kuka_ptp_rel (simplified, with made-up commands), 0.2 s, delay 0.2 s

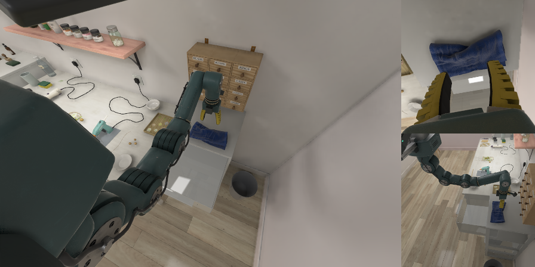R joints -94 32 38 40 0 -110 0, 29 530 1013, 1 0 -100, 100 6 1, 67. Torso joints 377. Base. Head 113 54. Camera 171 67 1565, -23 53 -81, 92 40 0

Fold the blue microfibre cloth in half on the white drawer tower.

PTP_REL {A1 0.72, A2 -2.48, A3 0.77, A4 1.65, A5 -0.45, A6 0.89, A7 -8.61}
GRIP(59.5)
